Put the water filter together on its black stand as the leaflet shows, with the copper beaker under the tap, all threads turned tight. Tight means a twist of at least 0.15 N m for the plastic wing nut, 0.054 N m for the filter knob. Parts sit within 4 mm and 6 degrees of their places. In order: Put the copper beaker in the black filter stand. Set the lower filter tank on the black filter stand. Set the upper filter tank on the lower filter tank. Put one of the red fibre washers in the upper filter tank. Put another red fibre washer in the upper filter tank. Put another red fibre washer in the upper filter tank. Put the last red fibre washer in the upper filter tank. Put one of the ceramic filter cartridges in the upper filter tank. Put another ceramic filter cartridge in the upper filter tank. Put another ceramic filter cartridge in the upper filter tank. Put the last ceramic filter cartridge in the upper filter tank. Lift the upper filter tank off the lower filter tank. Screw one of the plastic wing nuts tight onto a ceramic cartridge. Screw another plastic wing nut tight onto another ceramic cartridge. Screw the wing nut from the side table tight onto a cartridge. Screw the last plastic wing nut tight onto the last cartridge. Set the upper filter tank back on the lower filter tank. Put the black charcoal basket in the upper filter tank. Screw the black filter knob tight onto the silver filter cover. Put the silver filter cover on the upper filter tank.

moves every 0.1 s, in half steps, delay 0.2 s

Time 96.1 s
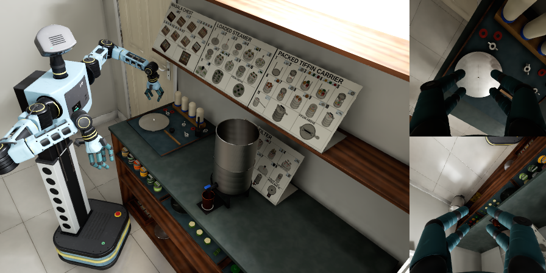C538 R407740502529596495519500598030t518477631i519523631m481523631r481476631e328705465 L432784708503599513598500479042t518530631i519471631m481470631r481529631e359709719

L549528619506446498500
L537522591506458498500
L526514561504472498500
L515506530
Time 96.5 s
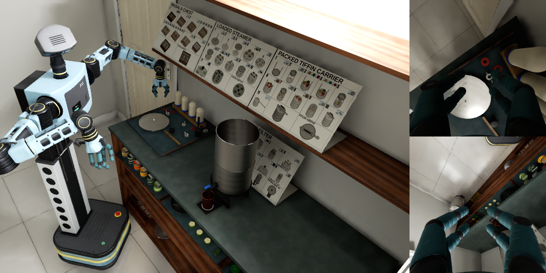C538 R407740502529596495519500598030t518477631i519523631m481523631r481476631e328705465 L439790731497599514599501513042t518530631i519471631m481470631r481529631e369709717

L508500510502494498500
L502498500
hold
hold
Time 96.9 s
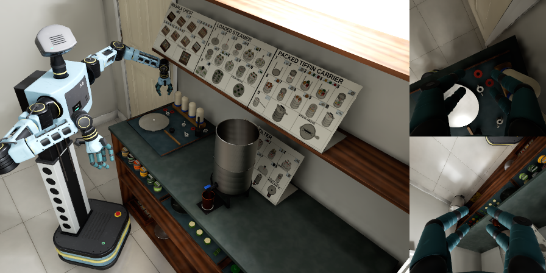C538 R407740502529596495519500598030t518477631i519523631m481523631r481476631e327705466 L443792739496599515597500525042t518530631i519471631m481470631r481529631e375710716

hold
hold
hold
L498498496
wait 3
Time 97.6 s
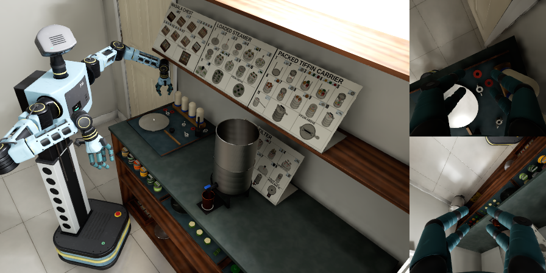C538 R407740502529596495519500598030t518477631i519523631m481523631r481476631e327705465 L443792739496599515597500526042t518530631i519471631m481470631r481529631e375710716

L498510500
L498522498
L498546498
L498564498
